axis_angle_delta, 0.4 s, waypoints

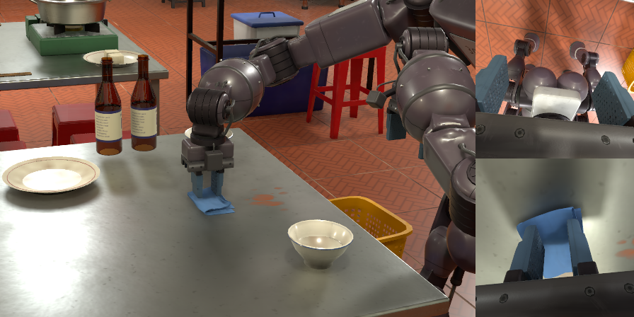R 788 -198 642, 0 -1 -100, -100 3 0, 29. L 491 64 800, 0 0 -100, 0 -100 0, 94. Camera 1310 1191 1273, -36 -86 -36, -93 38 3

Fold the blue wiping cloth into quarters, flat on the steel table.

right position: 1.2 4.9 0.5; rotation: 0.08 1.00 -0.03 2.4; gripper: 0.7
left position: 0.0 0.0 0.1; rotation: -0.20 -0.84 -0.51 0.1
